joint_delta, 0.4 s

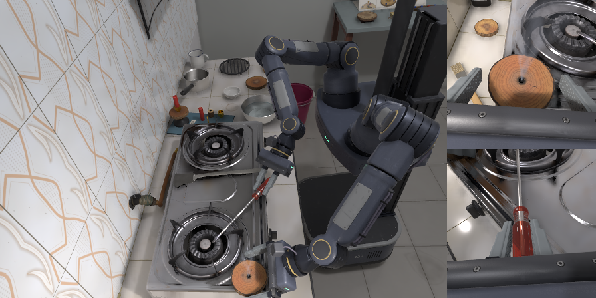R joints -23 78 43 85 49 -43 89, 480 314 127, 58 58 -57, 71 -71 0, 25. L joints 59 41 12 74 54 36 73, 557 591 126, 81 -12 -58, -14 -99 0, 110. Torso joints 480. Base. Camera 569 955 932, 1 -73 -69, -99 8 -11

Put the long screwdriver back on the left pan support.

R500499500501501499500525 L505500506504506497490460 B500500500
